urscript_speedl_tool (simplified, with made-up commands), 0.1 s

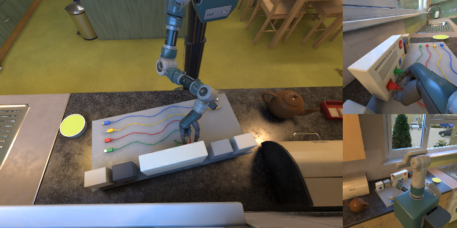R 71 697 222, 14 69 -71, -98 -2 -22, 18, tips 15 24 124, 15 70 126, 6 43 74, -10 40 66, -21 39 59. Base. Camera 769, -2 89 46, 100 3 0

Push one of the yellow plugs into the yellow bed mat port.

speedl(in_tool([-0.004, -0.057, -0.138, 0.48, -0.04, -0.56]), a=5)
rq_move(209)
set_thumb([0.000, 0.000, 0.000])
set_index([0.000, 0.000, 0.000])
set_middle([0.000, 0.000, 0.000])
set_ring([0.000, 0.000, 0.000])
set_little([0.000, 0.000, 0.000])
set_base([0.000, 0.000, 0.00])
